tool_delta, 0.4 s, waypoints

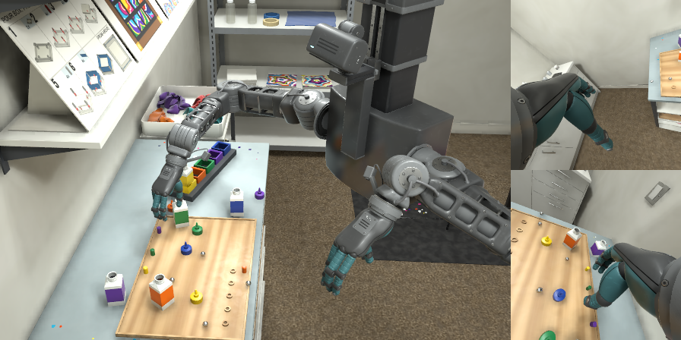R -257 935 1237, 0 100 0, -53 -1 -85, 60, tips 15 9 124, 23 84 125, 6 84 126, -10 40 66. L 185 725 758, 0 100 0, 81 1 58, 96, tips 15 12 123, 21 -106 124, 4 -106 125, -13 -107 122. Base. Camera 1103, 0 54 84, 100 0 0

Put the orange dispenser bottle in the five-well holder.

R578626501500500508500t500499500i500501500m500500500r500500500 L500500500500500500500 B500500500
